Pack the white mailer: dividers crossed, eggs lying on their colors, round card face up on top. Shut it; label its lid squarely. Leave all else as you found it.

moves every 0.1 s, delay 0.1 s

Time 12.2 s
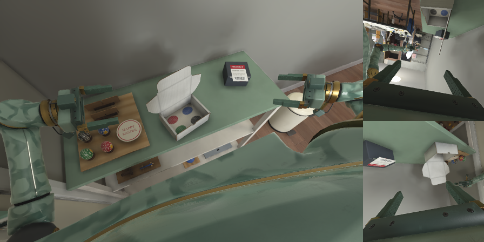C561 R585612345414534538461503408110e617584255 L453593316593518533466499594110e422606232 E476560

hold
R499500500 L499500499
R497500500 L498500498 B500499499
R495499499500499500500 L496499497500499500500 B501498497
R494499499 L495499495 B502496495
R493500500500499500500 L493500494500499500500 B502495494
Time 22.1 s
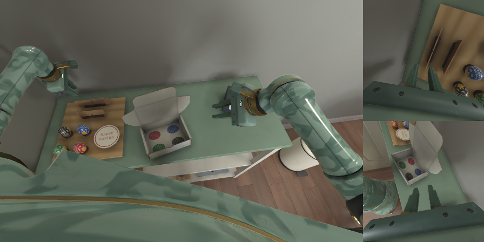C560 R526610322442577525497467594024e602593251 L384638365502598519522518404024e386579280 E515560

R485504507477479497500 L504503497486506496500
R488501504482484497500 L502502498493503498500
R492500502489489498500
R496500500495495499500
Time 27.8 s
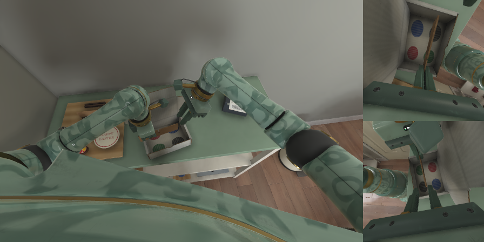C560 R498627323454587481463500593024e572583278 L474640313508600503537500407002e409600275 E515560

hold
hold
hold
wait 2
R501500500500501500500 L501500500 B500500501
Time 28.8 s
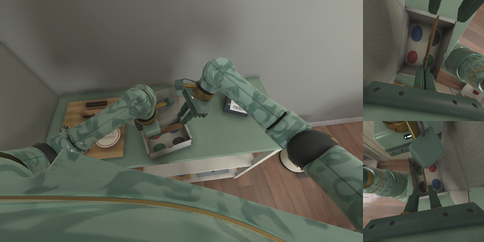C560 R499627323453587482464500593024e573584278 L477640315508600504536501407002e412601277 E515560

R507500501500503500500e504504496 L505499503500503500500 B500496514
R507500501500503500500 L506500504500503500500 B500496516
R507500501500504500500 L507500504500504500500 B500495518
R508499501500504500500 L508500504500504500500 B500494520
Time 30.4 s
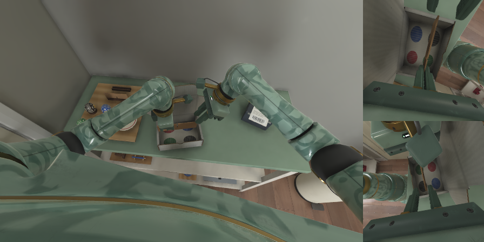C560 R514627324451587494488500599024e586587271 L490640321509600502512501401002e424601286 E515560

R506500499 L505499501500503500500 B500496512
R505500499500502500500 L505499501 B500497510
L503500501500501500500 B500498508
R501499500500501500500 B500499505
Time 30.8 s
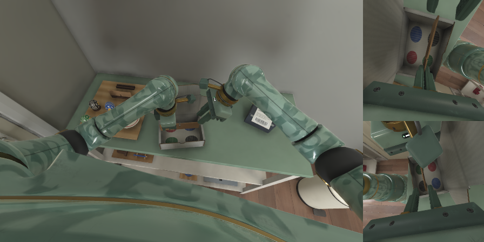C560 R516627324450587496492500600024e588587269 L492640322509600502509501400002e426601287 E515560

hold
R501500499
hold
hold
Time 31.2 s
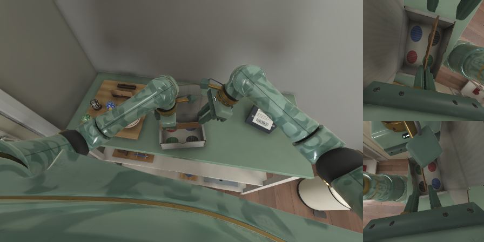C560 R516627324450587496492500600024e588587269 L493640322509600502509501400002e426601287 E515560

hold
R497503500500500500490
R493508500501500500500
R488515500502500500500
R486519500502499500500
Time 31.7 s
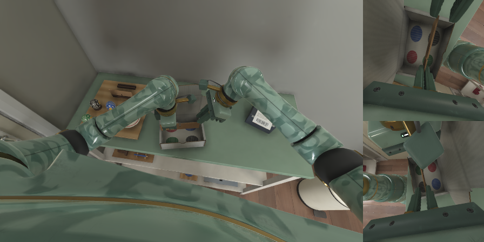C560 R515628324450587496492500600014e587588269 L493640322509600502509501400002e426601287 E515560

R487520499
R489517499501500500500
R493513499
R497508499
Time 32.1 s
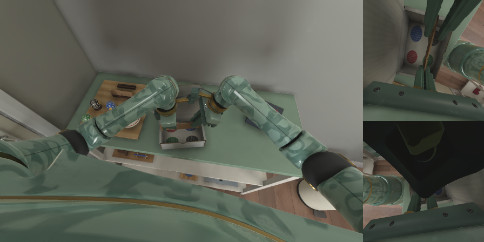C560 R509636324450587497491498600014e582591268 L493640322509600502509501400002e426601286 E515560

R499503500
hold
hold
hold
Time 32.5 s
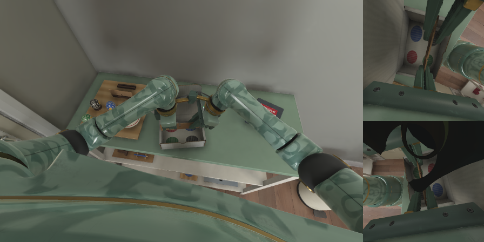C560 R508639324450587498491497600014e581592268 L493640322509600502509501400002e426601287 E515560

hold
R500500499500500500496
hold
R500499500500500500497
R500499500
R500499500500500500497
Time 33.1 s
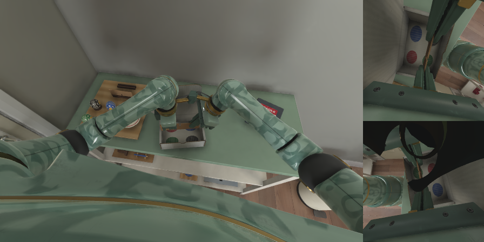C560 R508639324450587498492498600003e581592268 L493640322509600502508501400002e426601287 E515560

hold
hold
R500500499500500500506
hold
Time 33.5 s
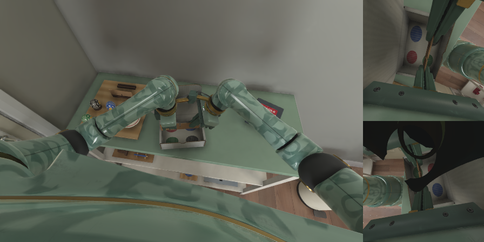C560 R508639324450587498491498600002e581592268 L493640322509600502508501400002e426601287 E515560

hold
R500499499
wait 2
L500500500500499500516
hold
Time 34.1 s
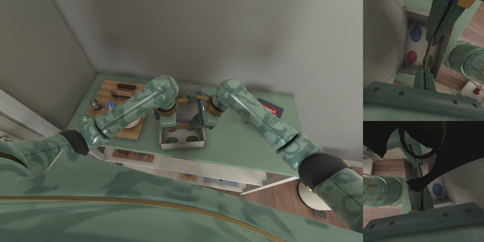C560 R508639324450587498492498600002e581592268 L493640322509600502508501400004e426601286 E515560

R500500499
hold
L497496499
L492491499
L482487500501500502500
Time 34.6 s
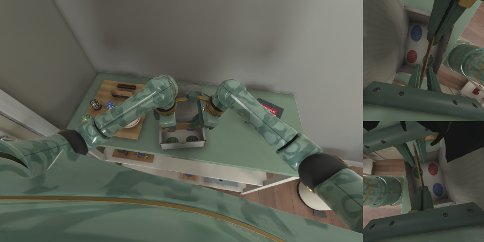C560 R508639324450587498491498600002e581592268 L492639322509600502509501400018e426601287 E515560

L470484502502501504500
R500499500501500500500 L458488504503501507500
R500500500 L449496507504500510500e468488497
R501503502503500500500 L444502508505500513500e469489492
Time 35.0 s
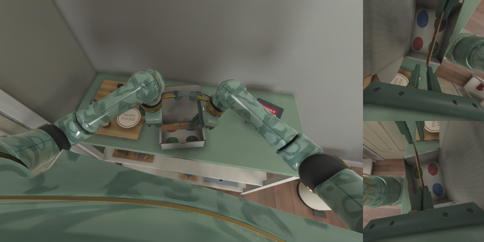C560 R508639324450587499491497600002e581592267 L477634323502600506508505400018e416597288 E515560

R503506504506500501500 L443504509506501514500e469489490
R504511505507500501500 L445505513506501514500e473488491
R504516505506500501500 L450506517504501514500e480489495
R502519504504500500500 L459506526502502513500e492492503
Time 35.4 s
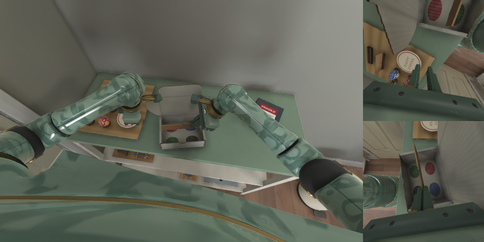C560 R510642326449586505491489599002e581594265 L454636328482597514505515401018e403592284 E515560

R501521503502500500500 L471507538499503512500e506497513
R500522502 L480507546497504511500e518499521
R501522502 L485507550496505510500
R501517501 L486506551496505510500
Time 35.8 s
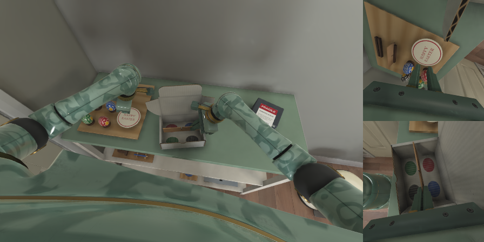C560 R510651327449586507491487599002e579596263 L441639345466593513498513401018e404590289 E515560

R500511500 L486506552496505510500
R500506500 L487506551496505510500
R500503500 L489506549496505509500
L491504541497504508500
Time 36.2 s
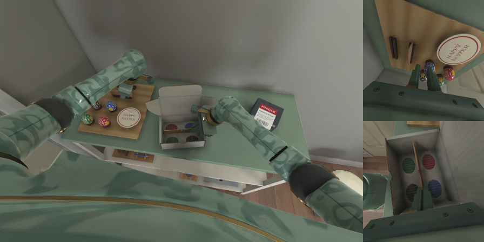C560 R510656328449586507491486599002e577597263 L435643367454588509490505401018e417587301 E515560

L494502529499503505500
L497501516500502503500
R500499499 L500500506
L502499502501501500500
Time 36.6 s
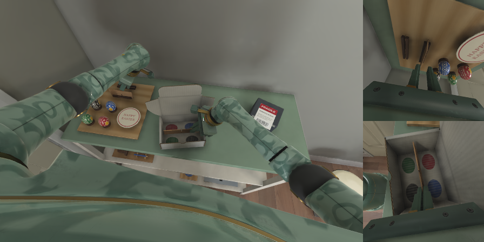C560 R510656328449586507491486599002e576597263 L432644378447585508486501401018e428581310 E515560

L501500500
hold
hold
hold
R500499500
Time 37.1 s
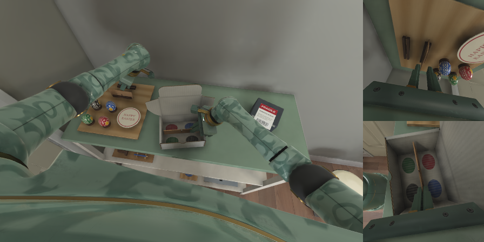C560 R510656328449586507491487599002e577597263 L432644378448585509485502401018e428581310 E515560

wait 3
L500505500500500500496
L500511500
L500517500
L500522499500501500500
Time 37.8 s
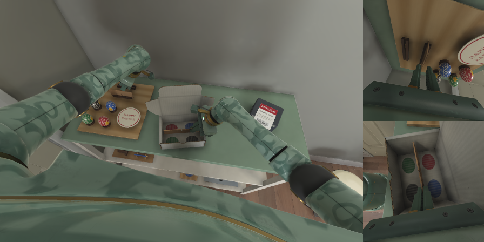C560 R510656328449586507491486599002e577597263 L432646378448585509486501401014e430581311 E515560

L500523499
L500520500
L500513500
L501507500
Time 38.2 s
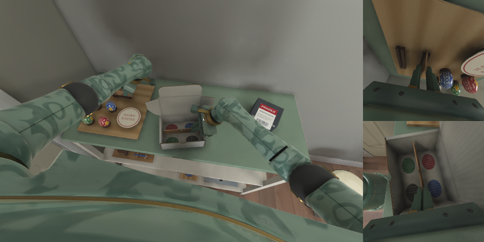C560 R510656328449586507491486599002e577597263 L432656378448585509485501401014e436582311 E515560

L500503500
hold
hold
L500499499500500501500
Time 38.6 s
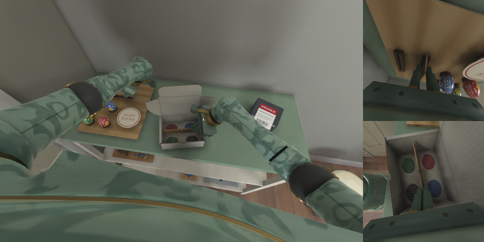C560 R510656328449586507491487599002e577597263 L432658378448585509485501401014e437582311 E515560

hold
hold
L500500500500500500496
hold
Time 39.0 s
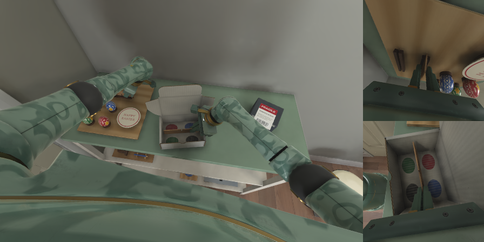C560 R510656328449586507491487599002e576597263 L432658378447584509485501401014e437582311 E515560

L501500500500500500497
hold
L500498499500500500497
L500494499
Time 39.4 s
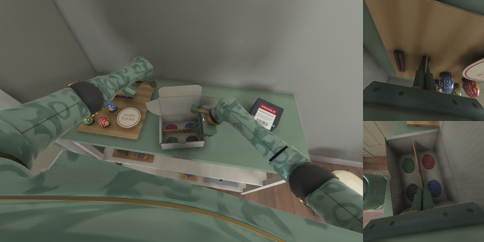C560 R510656328449586507491487599002e576597263 L433658378447584509485501401002e438582311 E515560

L499488499500501500500
L500476499500504500500
L500466496500507500500
L501465486500512501506
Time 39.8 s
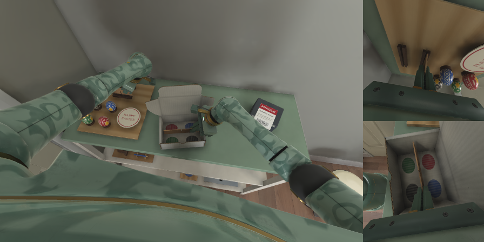C560 R510656328449586507491487599002e576597263 L433651378448584512481501402002e432582310 E515560

L502469474499517502500
L504478461499519503500e456505475
L506486452499519504500
R500500500 L508491448499518504500
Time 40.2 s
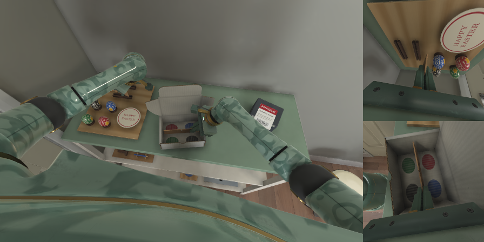C560 R510656328449586507491487599002e576597263 L434639365450583525457501410002e414585301 E515560

L509493447498518504500
L512494448498518504500
L516496449498519504500
L521498450498521504500
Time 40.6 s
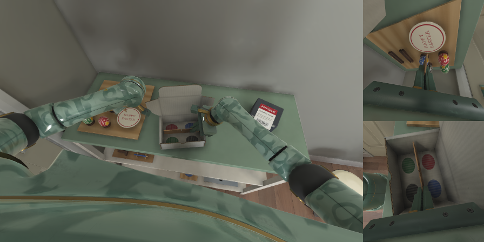C560 R510656328449586507491487599002e576597263 L439636343454581537434497425002e401586290 E515560

L525500451497522503500
L529501452497522502500
L532501455497521502500
L537503464498520501500
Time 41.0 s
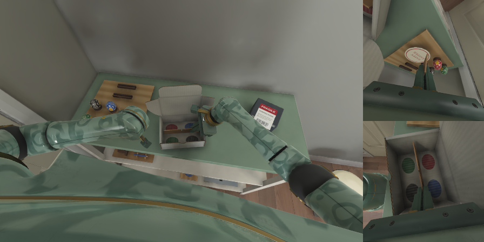C560 R510656328449586507491487599002e576597263 L450635322465580548414492450002e398589283 E515560

L543504475499518500500
L550505488501515499500e531517507
L555505498502514498500e538514514
L558506503503513497500e540510517
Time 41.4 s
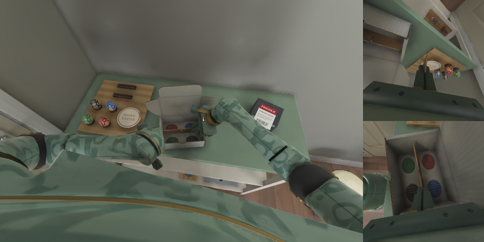C560 R510656328449586507491486599002e576597263 L469637314477580556404492473002e407596282 E515560

L558507504503511496500e540507518
L555507505504509496500e539503518
L550507506504508495500
L539506505503506496500
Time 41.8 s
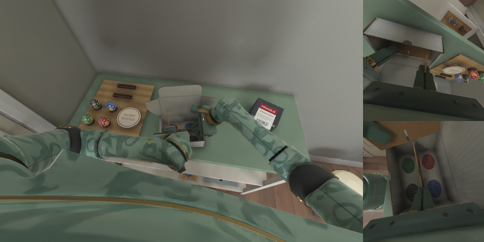C560 R510656328449586507491486599002e576597263 L493640315490577563401497487002e424600289 E515560

L525504504502503497500
L511502502
hold
L500500500
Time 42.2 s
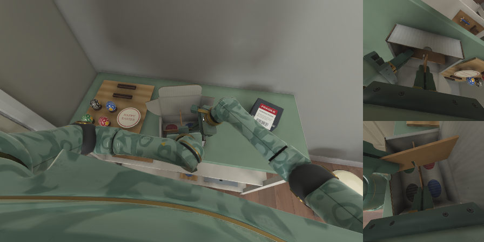C560 R510656328449586507491486599002e576597263 L502641317495576565400501492002e433599292 E515560

hold
L500501500
L502504502499501501500
L503508505499501502500
L502511505
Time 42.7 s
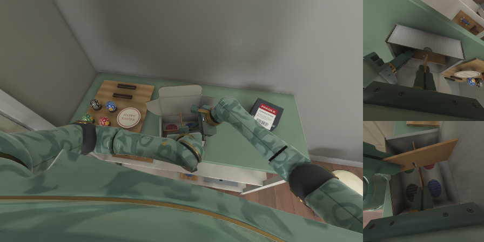C560 R510656328449586507491486599002e576597263 L503642317495576564400500492002e434599293 E515560

L501511503
L500509501
L499507500
hold
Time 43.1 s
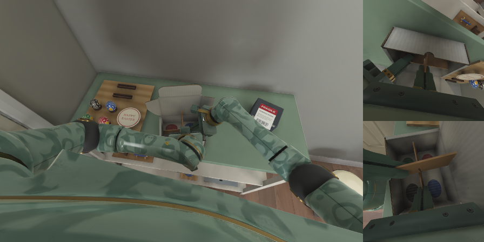C560 R510656328449586507491486599002e576597263 L503647319494577564400499492002e435598294 E515560

L497502499
R500498499500500501500 L496501499
L495501499
L495501500
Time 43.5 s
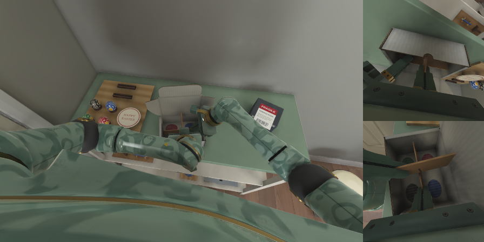C560 R510656328449586507491486599002e576597263 L503647319495576565400500493002e434598294 E515560

L496501500
L495501500
L495501500
L498503501
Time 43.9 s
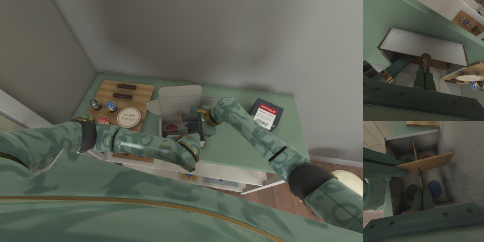C560 R509656328449586507492486599002e576597263 L502648319496576564400500493002e433598294 E515560

L501505501
L501504501
hold
hold
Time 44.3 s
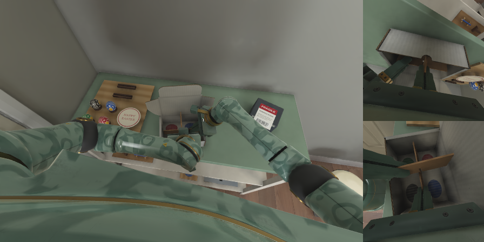C560 R510656328449586507492486599002e576597263 L502649319495576564400500493002e433598294 E515560

L499507501
L499513501
L499513501
L499509501
